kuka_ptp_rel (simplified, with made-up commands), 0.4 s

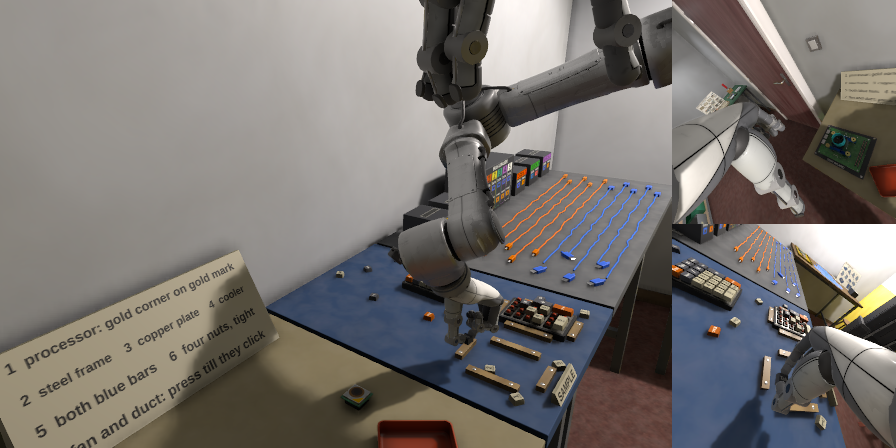R joints 47 54 -72 104 90 -98 -132, 454 -309 45, 0 -1 -100, -98 -18 0, 4, tips 17 36 122, 19 64 124, 7 47 73, -11 45 65. L joints 98 46 -63 85 -108 88 -121, 673 48 521, 0 0 -100, -100 0 0, 104, tips 9 10 133, 25 -112 135, 6 -113 135, -11 -113 131. Torso joints 862. Base. Camera 874 288 542, -28 -89 -36, -95 32 -4

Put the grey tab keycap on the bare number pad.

R: PTP_REL {A1 -8.34, A2 12.62, A3 2.87, A4 11.14, A5 3.55, A6 10.34, A7 10.63}
R: GRIP(0.0)
L: PTP_REL {A1 -0.06, A2 -0.01, A3 -0.01, A4 -0.16, A5 0.00, A6 -0.09, A7 -0.14}
